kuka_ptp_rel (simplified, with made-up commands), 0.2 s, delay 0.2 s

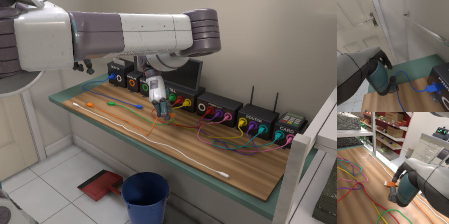R joints 94 24 -115 89 -85 104 43, 586 -169 88, 15 -29 -94, -87 -49 1, 5, tips 25 39 133, 28 74 136, 9 56 77. L joints 103 53 -125 108 -127 90 -13, 627 413 110, 27 5 -96, 12 -99 -2, 15, tips 24 -33 133, 26 -83 135, 9 -54 93. Torso joints 557. Base. Camera -223 -839 730, 66 55 -51, 64 -77 0

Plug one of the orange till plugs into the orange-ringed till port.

R: PTP_REL {A1 0.37, A2 -2.85, A3 -0.78, A4 -0.26, A5 -3.63, A6 -0.61, A7 -5.04}
R: GRIP(0.0)
R: SET_thumb({thumb_x 0.9, thumb_y 4.9, thumb_z -3.0})
R: SET_index({index_x 1.2, index_y -4.0, index_z -3.0})
L: PTP_REL {A1 0.02, A2 -0.02, A3 0.01, A4 0.06, A5 0.00, A6 0.07, A7 0.05}
L: GRIP(15.2)
